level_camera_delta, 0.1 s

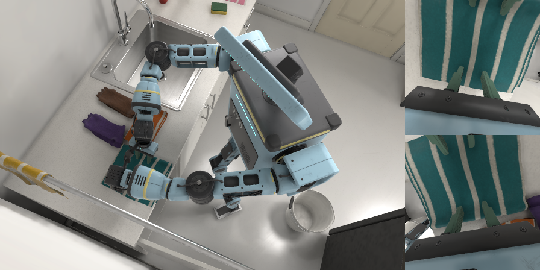R -170 1232 462, -9 97 -21, -92 0 39, 43. L -221 1234 341, 6 99 13, 92 0 -40, 41. Base. Camera 2173, 7 90 43, 100 -7 0

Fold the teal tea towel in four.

R500513501 L499513499500500500500 B500500500
